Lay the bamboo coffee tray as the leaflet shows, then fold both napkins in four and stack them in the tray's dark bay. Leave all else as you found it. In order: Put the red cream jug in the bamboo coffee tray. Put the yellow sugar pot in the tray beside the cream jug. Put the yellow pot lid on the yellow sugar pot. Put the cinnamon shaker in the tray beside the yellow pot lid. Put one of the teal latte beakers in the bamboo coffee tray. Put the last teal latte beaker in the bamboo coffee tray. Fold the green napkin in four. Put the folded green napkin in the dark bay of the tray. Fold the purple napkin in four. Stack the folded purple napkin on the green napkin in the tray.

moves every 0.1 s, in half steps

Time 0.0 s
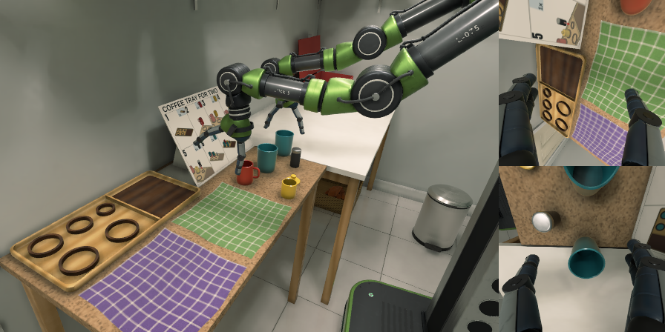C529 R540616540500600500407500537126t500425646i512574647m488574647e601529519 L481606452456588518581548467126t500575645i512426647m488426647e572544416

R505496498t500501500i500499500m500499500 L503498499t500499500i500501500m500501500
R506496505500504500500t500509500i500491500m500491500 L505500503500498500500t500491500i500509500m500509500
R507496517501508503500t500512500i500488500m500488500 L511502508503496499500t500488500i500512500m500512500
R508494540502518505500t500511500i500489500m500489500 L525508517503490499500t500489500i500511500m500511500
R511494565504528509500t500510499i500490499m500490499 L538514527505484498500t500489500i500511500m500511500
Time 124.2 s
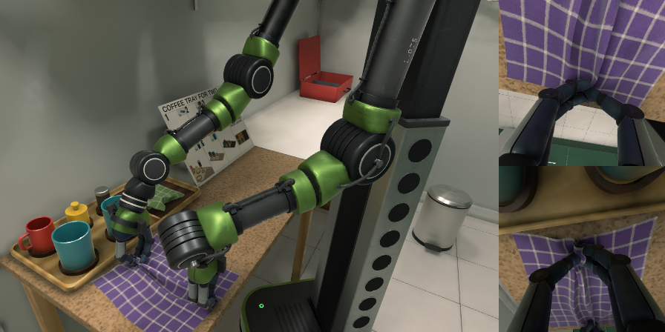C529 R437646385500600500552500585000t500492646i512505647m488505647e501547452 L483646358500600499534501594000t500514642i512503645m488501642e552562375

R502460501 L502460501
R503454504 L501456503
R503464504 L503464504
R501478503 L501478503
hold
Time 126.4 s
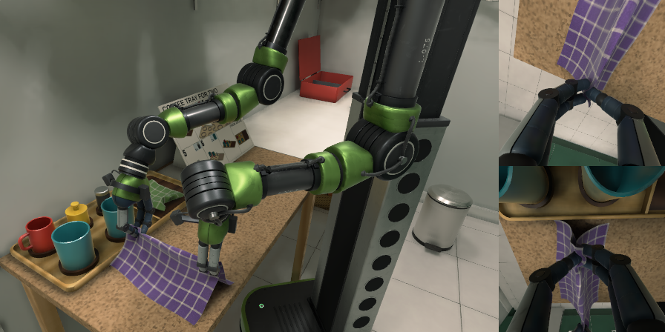C529 R439627390500600500542500591000t500492646i512505647m488505647e510555463 L485626362494600494517506598000t500514642i512503645m488501642e567562382

R527438577500474500500 L539438581508480502500
R531462584501478498500 L541462589511486497500
R535500584501484498500 L541500589508492493500
R537532580500490500500 L542532583503496490500
R540548582495496502500 L545548582497498489500
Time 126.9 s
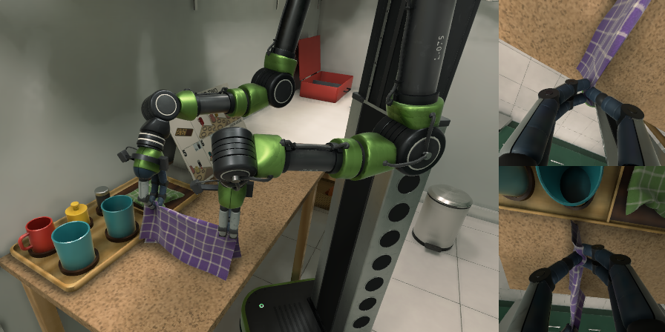C529 R446619408500600500525500597000t500492646i512505647m488505647e520560475 L494618381496600498504502600000t500514642i512503645m488501642e580561384

R544546584489500503500 L547548583491498491500
R547538590485500503500 L550540590484500496500
R548532593482500504500 L553534593480500499500
R547532592479500505500 L552534590479502500500
R545536587478502507500 L548538586481500501500
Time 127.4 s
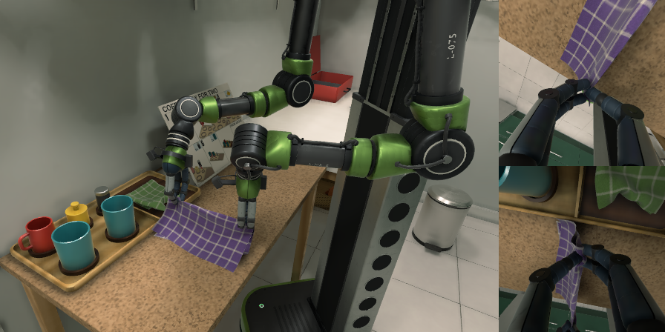C529 R456627426498599489524512596000t500492646i512505647m488505647e538562487 L504626399499599487504514599000t500514642i512503645m488501642e588559376

R541544580481502506500 L545546578481500501500
R540550575481500506500 L542554574481500501500
R537554571481500506500 L540558571479502500500
R535554570481500506500 L540560571481502501500
R532550564482500504500 L536554564482500500500
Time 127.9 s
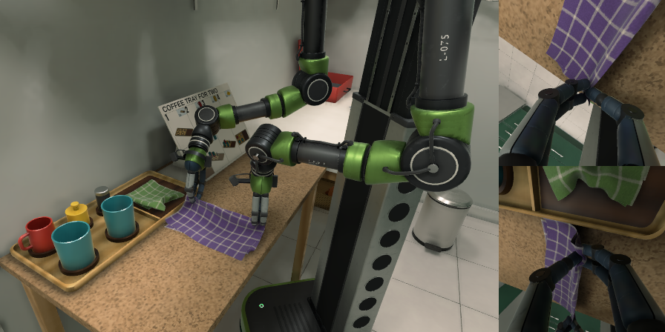C529 R464638441493596474524527593000t500492646i512505647m488504647e552561491 L513637415499596472504529596000t500514642i512503645m488501642e582559367

R528542555485500503500t500522488m500483491 L532546555487500500500
R520528535t500514492i500491495m500490494 L523530534491500500500t500492497i500504497m500498501
R509512518496500503500t500499497i500505498m500504498 Lt500501501i500489501m500487504
Rt500488500i500514500m500514500 L507506504t500507503i500481502m500480505
Rt500486501i500516501m500516501 Lt500509504i500477502m500482504
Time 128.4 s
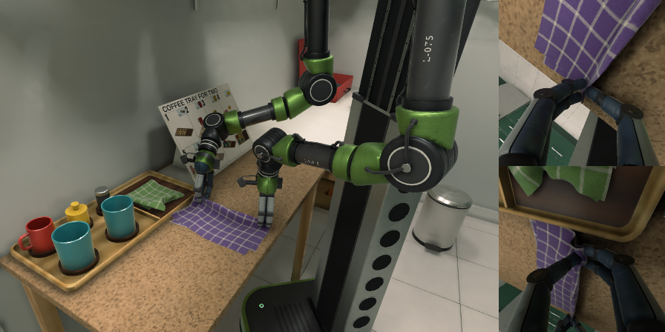C529 R468643449492594467523534591000t500492644i512506645m488506646e555561489 L517643422498594465503535594000t500513643i512499645m488495644e576560367

R503500499t500487501m500514501 Li500483502
Rt500494500i500506500m500506500 Lt500503501i500492501
Rt500499500 Li500498500m500498500
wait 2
R500498500
Ri500499500 L500498500
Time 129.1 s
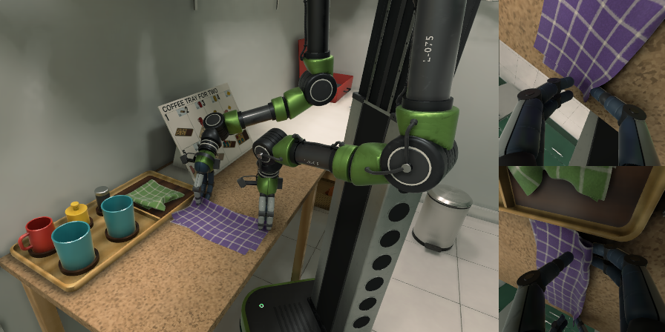C529 R468643449492594467523534591024t500479645i512521646m488520646e555561489 L517643422498594465504535594024t500521646i512480647m488480647e576560367

R500496500
L500496500
R502496501
hold
R504494502 L504494502
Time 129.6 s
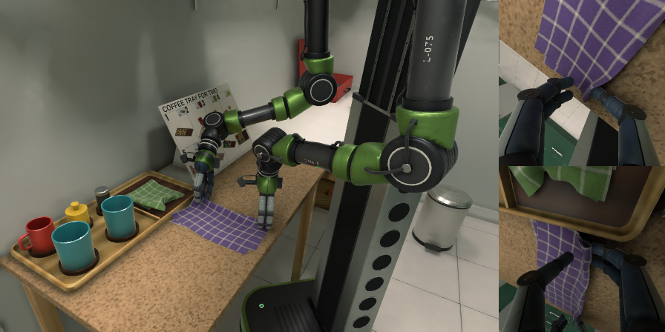C529 R468643449492594467523534591024t500479645i512520646m488520646e555561489 L517643422498594465504535594024t500521646i512480647m488480647e576560367

R507476508 L507474508500498500500
R515454519503502499500t500495500i500505500m500504500 L510452515500496500500t500504500i500496500m500496500
R529434531509504500500t500487500i500513500m500513500 L509440514504486500500t500507500i500493500m500493500
R544428541518506500500t500485500i500515500m500515500 L506438505509476500500
R564436554530510500500 L499452493513466500500
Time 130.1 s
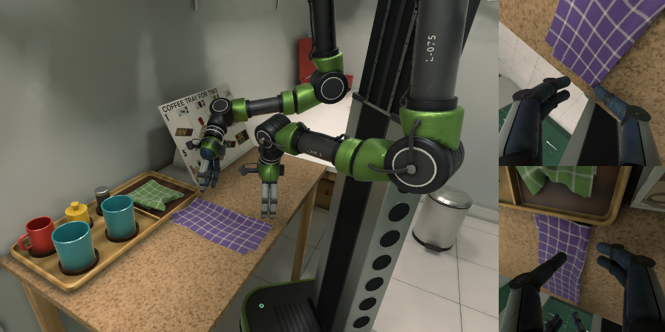C529 R472633453491596472525530592044t500469645i512529646m488530647e564559489 L518634424501595467497533595035t500527646i512475647m488475647e578560365

R580452562537512499500i500506500 L495466484515462501500
R592468571541514499500m500502500 L492480480514458503500
R597478573542516497500 L491488477513458505500
R598484576542516497500 L490492477513458505500
R596486575542516497500 L490494477515458506500
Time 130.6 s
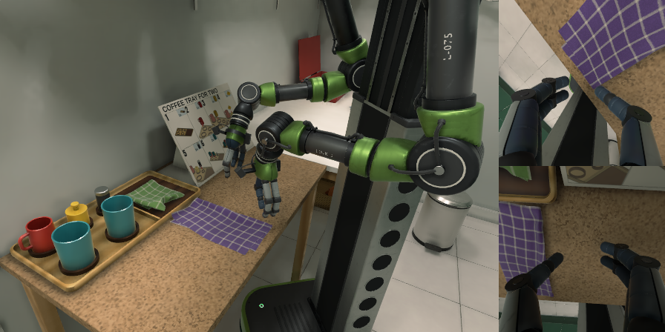C529 R493626470492600504536499593055t500463645i512535646m488535646e585550491 L516629420508598481465521591038t500528646i512473647m488473647e585558363

R583490566538514497500 L490496477514458507500
R565492552530512498500 L491496475513458509500
R540496532519508499500 L491498475513458509500
L489498474511456510500
L490500477511458510500
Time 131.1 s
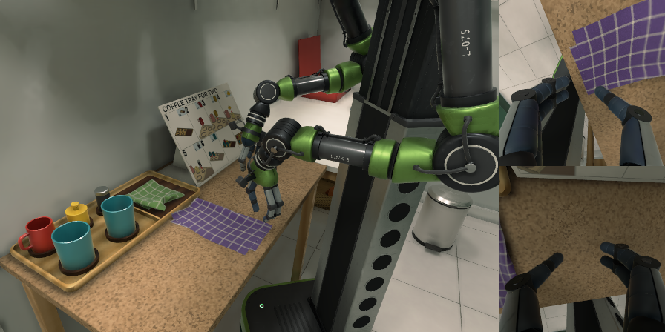C529 R504624479494598521542484589055t500463645i512535646m488535646e596542499 L514628415506600493437509577038t500528646i512473647m488473647e593555361

L490498477511460510500
R500500500 L491500479509464509500
L493500483507472508500
L496500491503482506500
hold
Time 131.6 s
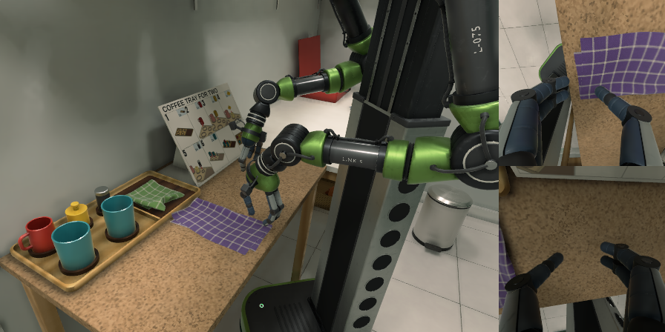C529 R504624479494598521542483589055t500463645i512535646m488535646e596542499 L512628411501600499422502562038t500528646i512473647m488473647e599553360

L498500499
hold
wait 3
R498500499 L499500497
R496502498
hold
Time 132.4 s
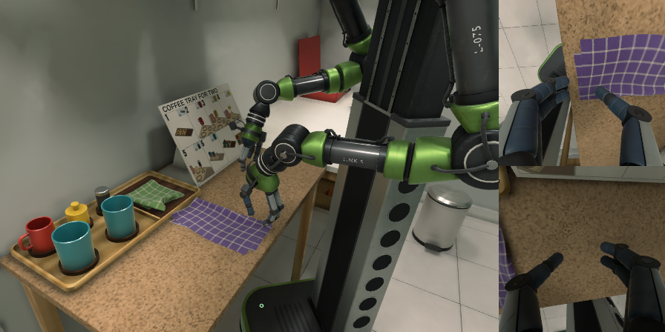C529 R504624479494598521542483589055t500463645i512535646m488535646e595542499 L512628411501600499421501561038t500528646i512473647m488473647e599553360

R498500499
hold
hold
L498530508500504500500t500501500i500498500m500498500
L497558514500510500500
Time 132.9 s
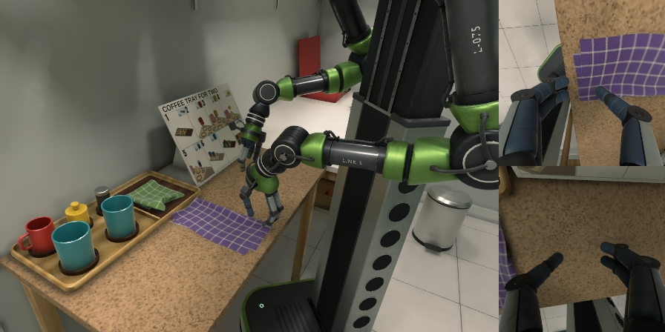C529 R504624479494598521542483589055t500463645i512535646m488535646e595542499 L512631411501600499422501562039t500529646i512473647m488472647e599553360

L496576516500512500500
L495574513500510500500
L497566510
L499554506
L501534503502502501500
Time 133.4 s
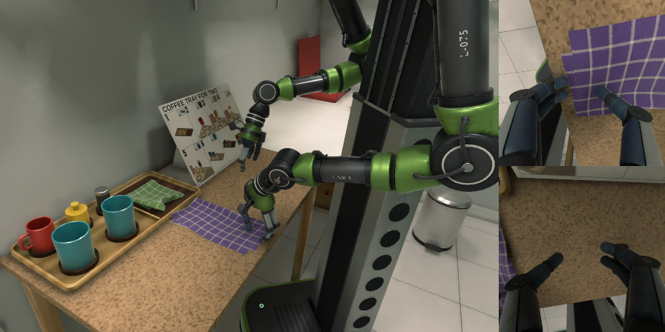C529 R504624479494598521542483589055t500463645i512535646m488535646e595542499 L511645414501600499425501566040t500529646i512472647m488471647e593556362

L500516500t500495500i500504500m500505500
L497506501t500495500i500505500
L496506503t500495500i500505500m500505500
L495506504t500494500i500505500m500505500
L496506503t500495500i500505500m500505500
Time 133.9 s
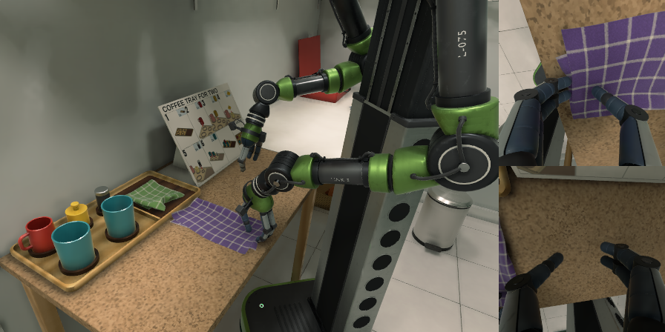C529 R504624479494598521542483589055t500463645i512535646m488535646e595542499 L510646415500600500426500567028t500522645i512477647m488477647e592556363

L496504503t500495500i500505500m500505500
L496504503t500495500i500505500m500505500
L496504503i500505500m500505500
L496504503t500495500i500505500m500505500
L496504503t500496500i500505500m500505500
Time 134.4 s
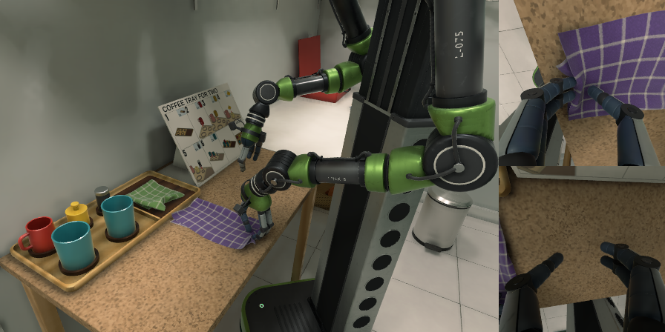C529 R504624479494598521542483589055t500463645i512535646m488535646e595542499 L509646416500600500426500567015t500517645i512484647m488484647e591557364

L495504504t500496500i500505500m500506500
L495504504t500496500i500505500m500506500
L496504503t500496501i500506500m500506500
L496504503t500497501i500506500m500506500
L496504503t500496500i500506499m500506499
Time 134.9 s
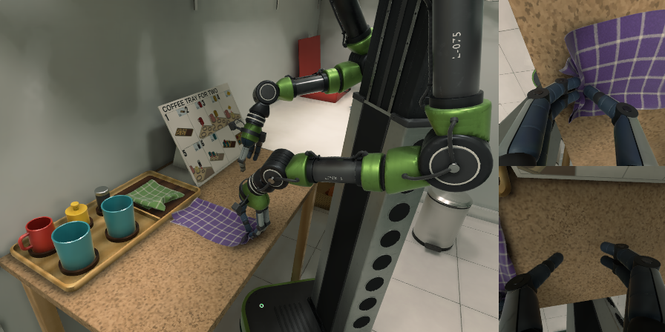C529 R504624479494598521542483589055t500463645i512535646m488535646e595542499 L508646417500600500426500567004t500511646i512490647m488490648e589557364

L496506503t500495500i500507499m500507499
Lt500495500i500506500m500508499
Lt500495500i500506500
Lt500494499i500507499m500509498
Lt500498499m500510498
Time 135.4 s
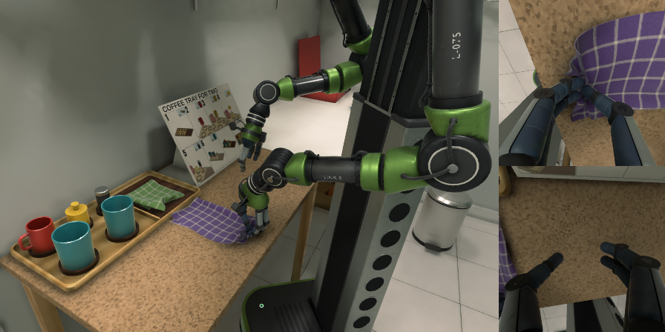C529 R504624479494598521542483589055t500463645i512535646m488535646e595542499 L508645417501600500426501567000t500507646i512494648m488490649e589557365

L496504503t500494497i500507497m500509496
L496490503t500486493i500513494m500515494
L496472503t500479488i500518490m500520490
L499460502t500478488i500520490m500518491
L500458500t500479488i500519490
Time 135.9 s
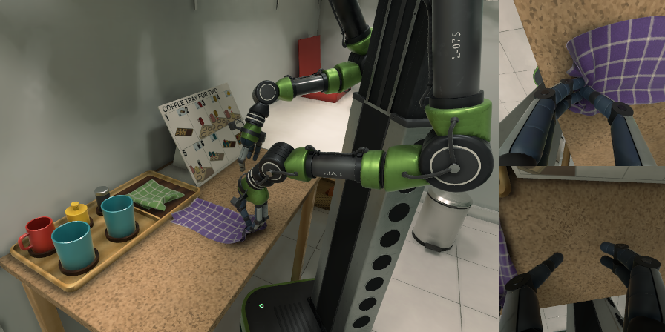C529 R504624479494598521542483589055t500463645i512535646m488535646e595542499 L507641417500600500426500567000t500505645i512496647m488495647e590557364

L503472499
L501484498
hold
hold
hold
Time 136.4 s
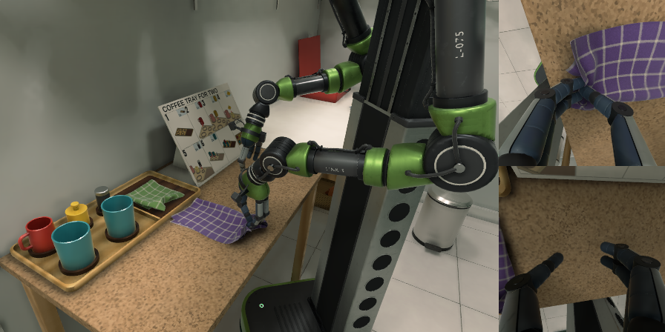C529 R504624479494598521542483589055t500463645i512535646m488535646e595542499 L507638417500600500426500567000t500505645i512496647m488495647e591557363

L485474508
L469446516
L454420523
L447410524
L440404527
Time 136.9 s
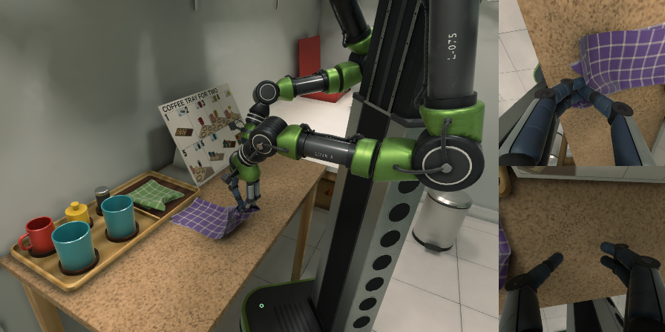C529 R504624479494598521542483589055t500463645i512535646m488535646e595542499 L499625421500600500426500567000t500505645i512496647m488495647e587558366

L437404530500498500500
L431404532
L429404533
L424404533
L423406534
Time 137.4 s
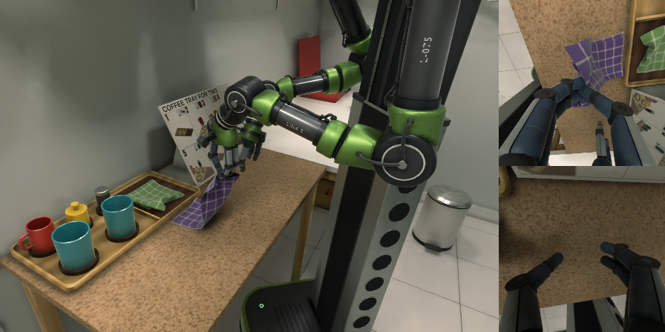C529 R504624479494598521542483589055t500463645i512535646m488535646e595542499 L484604428500600500425500566000t500505645i512496647m488495647e574561374

L417412538
L413422540
L407438544
L403454546
L402470550
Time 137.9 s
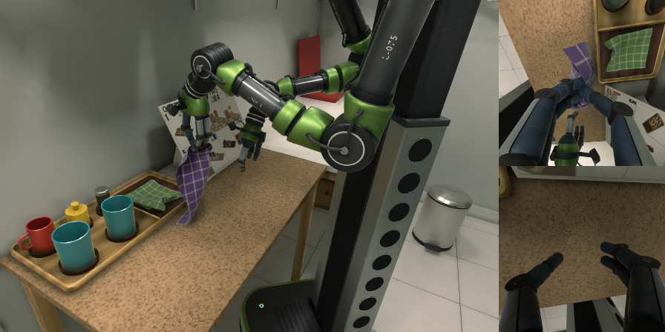C529 R504624479494598521542483589055t500463645i512535646m488535646e595542499 L465590437501600500425501566000t500505645i512496647m488495647e552562386

L401482552
L401490552
L401496552
L403502551
L407510548
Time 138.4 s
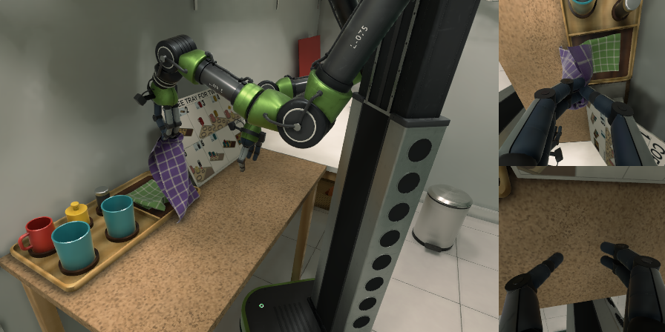C529 R503624479494598521542483589055t500463645i512535646m488535646e595542499 L443589449501600499425501566000t500505645i512496647m488495647e531555397

L413518545
L419526543
L421532542
L424534541
L430532538
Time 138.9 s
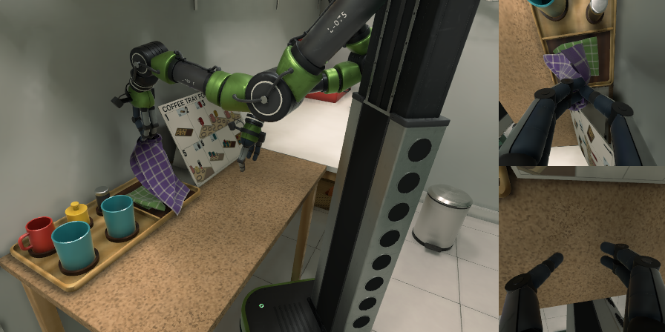C529 R503625479494598521542483589055t500463645i512535646m488535646e595542499 L425596459501600499425501566000t500505645i512496647m488495647e515545406

L439528534
L462520521
hold
L497502501
hold
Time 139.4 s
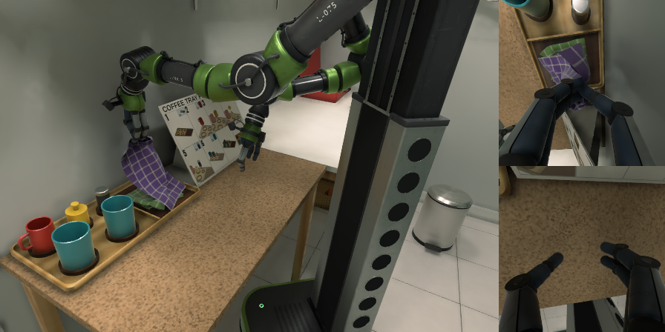C529 R503625479494598521542483589055t500463645i512535646m488535646e595542499 L418599463501600500425501566000t500505645i512496647m488495647e507538410

hold
hold
hold
L503498499
hold
hold
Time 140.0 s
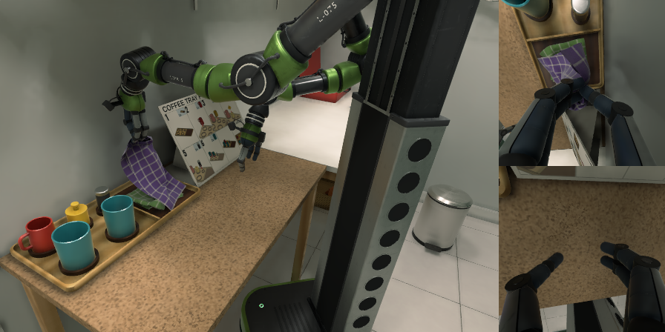C529 R503625479494598521542483589055t500463645i512535646m488535646e595542499 L418599463500600500425500566000t500505645i512496647m488495647e508538410

hold
hold
L491498495500496500500
L481496492500494500500
L474496489502492501500
L475496491502490501500
